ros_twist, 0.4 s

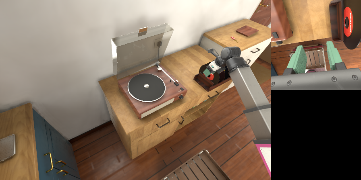R 743 -254 211, 28 0 -96, 0 -100 0, 46. Camera 401 499 828, 56 -31 -77, -49 -87 0

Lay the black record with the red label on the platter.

twist: {linear: {x: -0.081, y: -0.179, z: 0.016}, angular: {x: -0.01, y: -0.29, z: -0.01}}
gripper: {position: 0.046}
